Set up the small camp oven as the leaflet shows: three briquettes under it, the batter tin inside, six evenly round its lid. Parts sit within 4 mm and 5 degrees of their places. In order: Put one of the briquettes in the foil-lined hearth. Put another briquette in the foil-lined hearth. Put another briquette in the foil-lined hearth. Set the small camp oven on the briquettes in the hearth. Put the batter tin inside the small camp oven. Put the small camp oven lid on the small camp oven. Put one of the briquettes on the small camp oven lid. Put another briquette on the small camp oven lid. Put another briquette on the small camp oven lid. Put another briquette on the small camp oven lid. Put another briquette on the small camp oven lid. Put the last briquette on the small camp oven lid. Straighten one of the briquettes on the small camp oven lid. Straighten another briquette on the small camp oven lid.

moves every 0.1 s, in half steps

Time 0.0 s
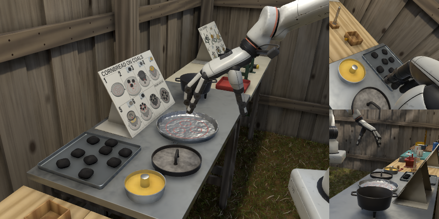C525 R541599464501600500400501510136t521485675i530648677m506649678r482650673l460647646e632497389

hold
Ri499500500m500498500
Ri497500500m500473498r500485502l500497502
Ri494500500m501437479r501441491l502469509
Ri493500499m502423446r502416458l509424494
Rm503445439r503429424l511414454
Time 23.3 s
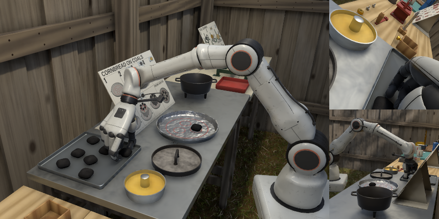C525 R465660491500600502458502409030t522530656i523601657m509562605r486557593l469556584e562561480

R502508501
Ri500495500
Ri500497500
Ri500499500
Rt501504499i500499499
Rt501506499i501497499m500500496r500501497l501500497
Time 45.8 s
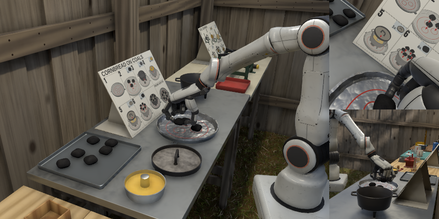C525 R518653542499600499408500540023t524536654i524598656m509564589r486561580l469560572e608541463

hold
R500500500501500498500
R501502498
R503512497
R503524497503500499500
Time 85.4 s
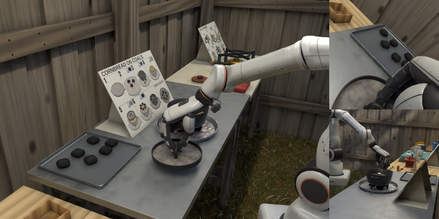C525 R513643481500600500401500516000t522557676i533576678m509574678r485561579l469560572e613541412

R500472500
R502486501
hold
hold
hold
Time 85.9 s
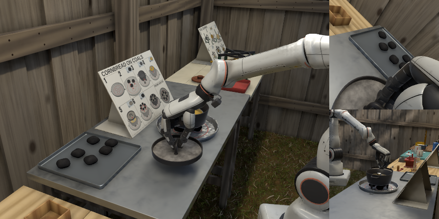C525 R513640481500600500401500516000t522557676i533576678m509574678r485561579l469560572e614541411

hold
R501494498
R501496498
hold
hold
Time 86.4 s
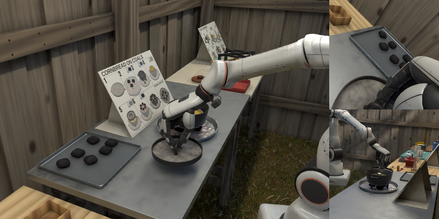C525 R513641481500600500401500516000t522557676i533576678m509574678r485561579l469560572e614541411

hold
R503472510
R505448521500502500500
R509422533500504500500
R511410542500506500500
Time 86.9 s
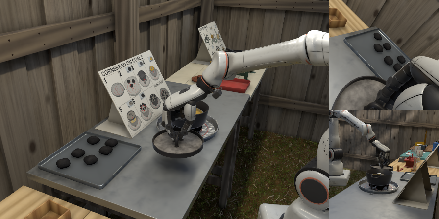C525 R514632485500600500401500517000t522557676i533576678m509574678r485561579l469560572e614541410

R512412555500508500500
R515424567500508500500
R517448584500510500500
R520470600501514498500
R523486610501514498500
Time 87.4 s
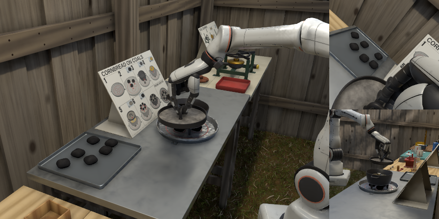C525 R518617505500600499404500526000t522557676i533576678m509574678r485561579l469560572e609540417

R521490607500514500500
R523492610502514501500
R522492605503514499500
R521494603503514499500
R519496596504514501500
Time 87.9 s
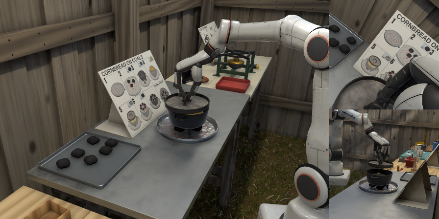C525 R524617535500600498408501538000t522557676i533576678m509574678r485561579l469560572e600542434

R516504576504510501500
R512508551503506499500
R507504524503504499500
hold
hold
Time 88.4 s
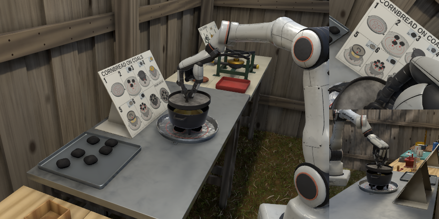C525 R527620547500600499410501544000t522557676i533576678m509574678r485561579l469560572e598545443

R499490496
R501492498502500501500
Ri498491496m500494497
R501498498
R499512497
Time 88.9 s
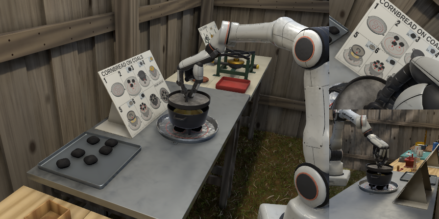C525 R527620547500600500410500544000t522557676i533575677m509574678r485561579l469560572e598545442

R499520497
R501516498
R501506496
hold
hold
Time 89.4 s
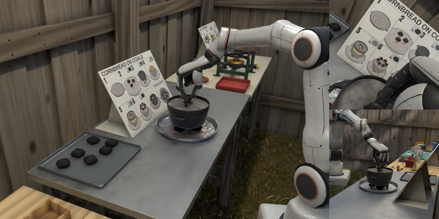C525 R527625547500600500410500544000t521557676i533575677m509574678r485561579l469560572e598545443

hold
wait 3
R501490496
hold
hold
hold
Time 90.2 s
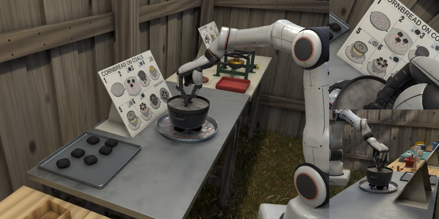C525 R527625547500600500410500544000t521557676i533575677m509574678r485561579l469560572e598545443

R503498499t502511496i499494498m499495497
Rt501504499i500498499m500498499
R501494496t500499500i500501500m500501500
Rt500499500i500501500m500501500
Rt500498500i499501500m500502500
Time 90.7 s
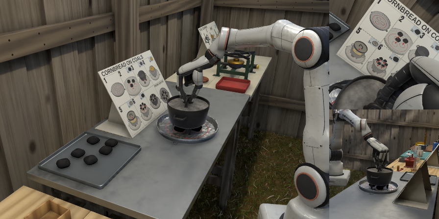C525 R527625547500600500410500544002t521554676i534578678m509577679r485561579l469560572e598545443

Rt500498499i500502499m500502499
Rt500495500i500506500m500506499r500499502l500499502
Rt500488500i500511500m500513499
Rt500490500i500511500m499513499r500497508l501497507
Rt500495500i500506500m500506500r500498506l502496506
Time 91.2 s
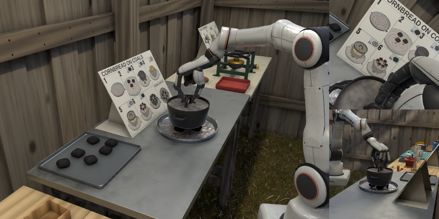C525 R527625547500600500410500544023t521544676i533588678m509589677r485559583l468558575e598545443

R501496498i500501500r501497506l501498507
R501482498m500498501r501498505l501499505
R501464498r500498504l500501504
R501446498r500500503l501500503
R501440496r500501502
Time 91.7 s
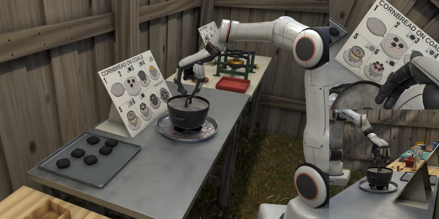C525 R527616547500600500410500544024t521543676i533589678m509589678r486556592l470556584e598545442

R494446492r500501502
R487460489
R488478492500500500500
Rr500500501
hold
R501498498
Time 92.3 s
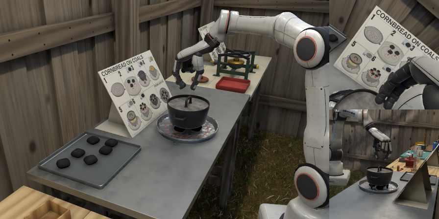C525 R525609546500600500410500544024t521543676i533589678m509589678r486557594l470555584e598544441

hold
Rt500494502i500509503m500495496
Rt499476504i497528505m498479479
Rt500457502i494545502m499471453
Rt501453498i492546496m501479439
Ri492531494m502495453
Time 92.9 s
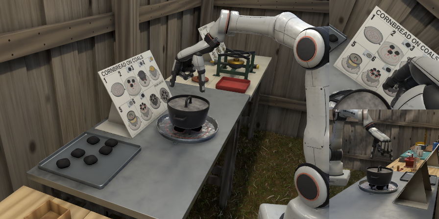C525 R525609546500600500410500544082t521496678i526640679m508559620r486557594l470555584e598544441

Rt500481496i494514496m501502477
Rm500502493
hold
R498500495t500506501i499498500
R484504484t500512501i499493501
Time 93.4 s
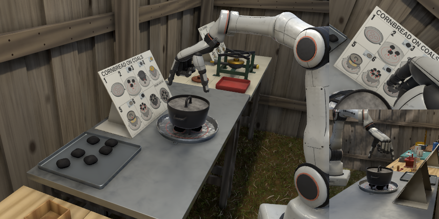C525 R524610545500600500410500544094t521489676i521646677m509562606r486557594l470555584e598544441

R467510467t500515501i500488501
R448516450t500512500i500485501
R435520437500498500500t500512500i500486501
R430522428t500513500i500487500
R427524423t500513500i500488500
